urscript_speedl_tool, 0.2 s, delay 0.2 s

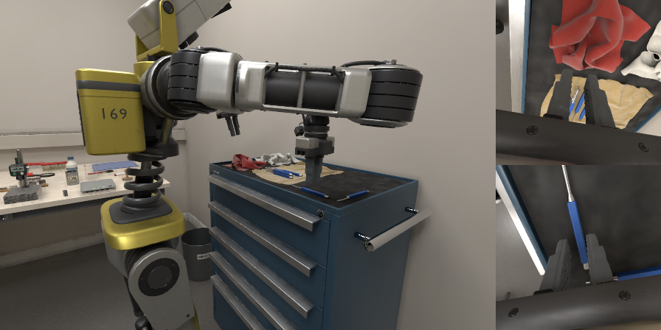R 189 174 657, 0 100 1, 83 -1 56, 20. L -54 66 1018, 25 97 -3, 77 -18 62, 16. Base. Camera 614, 0 20 98, 100 0 0

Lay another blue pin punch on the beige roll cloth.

speedl(in_tool([0.000, 0.000, 0.023, 0.00, 0.00, 0.02]), a=5) # right
rq_move(210) # right
speedl(in_tool([0.000, 0.000, 0.000, 0.00, 0.00, 0.00]), a=5) # left
rq_move(218) # left
set_base([0.000, 0.000, 0.00])
